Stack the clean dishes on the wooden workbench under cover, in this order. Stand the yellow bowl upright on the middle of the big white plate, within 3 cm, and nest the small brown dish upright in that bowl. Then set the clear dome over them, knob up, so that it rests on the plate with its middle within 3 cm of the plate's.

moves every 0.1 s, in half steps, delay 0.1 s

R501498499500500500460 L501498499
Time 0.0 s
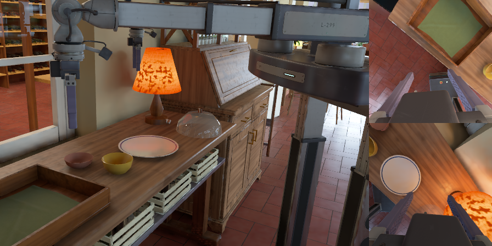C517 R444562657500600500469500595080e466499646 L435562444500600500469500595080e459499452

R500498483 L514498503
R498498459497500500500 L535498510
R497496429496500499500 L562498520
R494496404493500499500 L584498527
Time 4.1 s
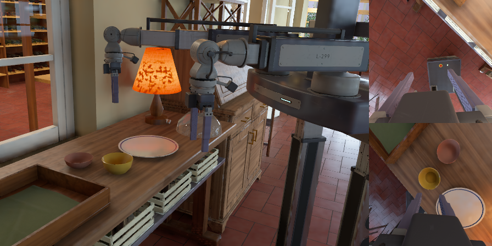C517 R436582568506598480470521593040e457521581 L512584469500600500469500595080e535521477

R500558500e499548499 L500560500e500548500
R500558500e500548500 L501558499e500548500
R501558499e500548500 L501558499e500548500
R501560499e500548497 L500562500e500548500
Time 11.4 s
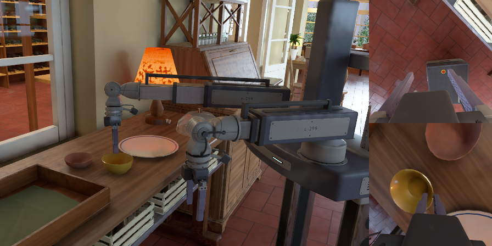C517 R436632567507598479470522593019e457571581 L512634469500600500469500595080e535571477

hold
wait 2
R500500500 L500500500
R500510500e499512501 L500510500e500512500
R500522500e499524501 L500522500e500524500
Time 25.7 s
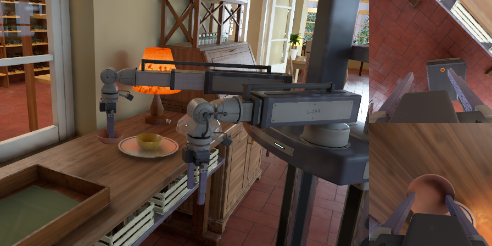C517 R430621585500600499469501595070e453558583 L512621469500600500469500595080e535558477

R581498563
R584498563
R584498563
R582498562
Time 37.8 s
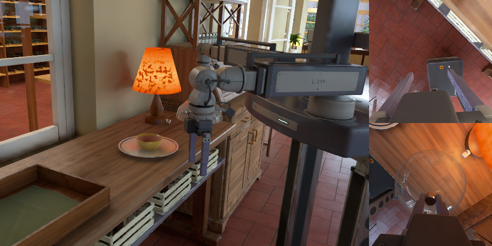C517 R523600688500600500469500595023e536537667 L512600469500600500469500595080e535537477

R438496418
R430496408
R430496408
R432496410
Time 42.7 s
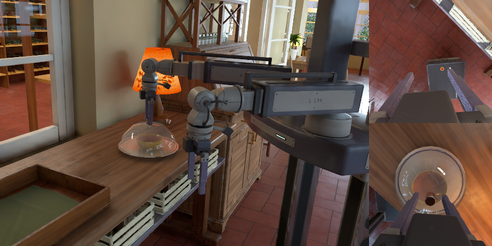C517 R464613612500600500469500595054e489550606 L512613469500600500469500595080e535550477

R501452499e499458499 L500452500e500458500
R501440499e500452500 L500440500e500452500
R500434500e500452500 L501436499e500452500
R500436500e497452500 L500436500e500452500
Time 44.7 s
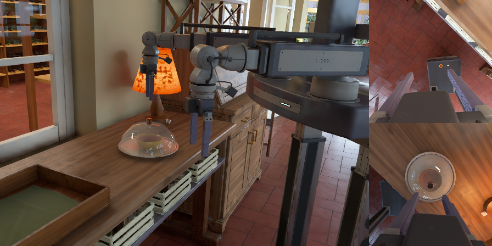C517 R464586612500600500469500595054e489523606 L512586469500600500469500595080e536523477

hold
hold
hold
hold
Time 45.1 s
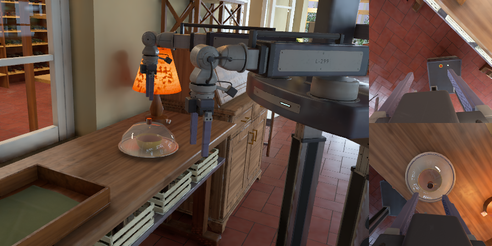C517 R464586612500600500469500595054e489523606 L512586469500600500469500595080e536523477

done
